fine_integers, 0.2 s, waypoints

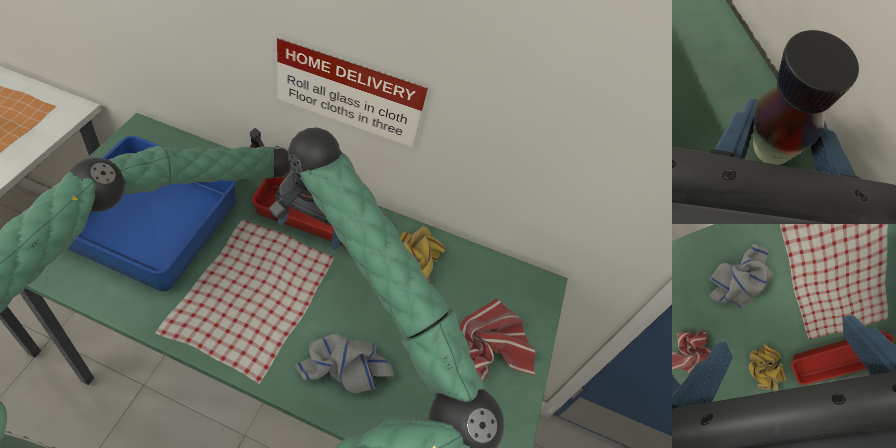R 716 -170 1283, 0 0 -100, 0 100 0, 110. L 1140 248 917, 46 65 -60, 82 -57 0, 49. Camera 115 -472 2140, 58 24 -78, 47 -88 8
71552,-16989,128300,-6,-31395,12,11000,113999,24780,91664,-22120,-11515,-10980,4883

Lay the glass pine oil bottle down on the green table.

71555,-16992,128299,1,-31405,27,11000,113925,24849,91848,-22105,-11486,-10973,4385
